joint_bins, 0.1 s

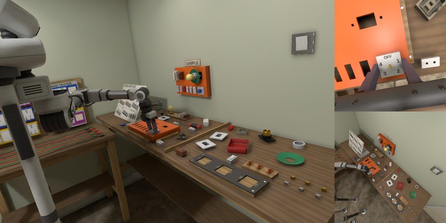R joints -64 94 92 117 94 81 130, 708 46 61, 15 0 -99, -4 -100 -1, 51. Torso joints 647. Base. Camera 132 -922 465, 56 78 -26, 79 -60 -13

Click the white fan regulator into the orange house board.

128 128 128 128 128 128 128 90 128 128 128 128
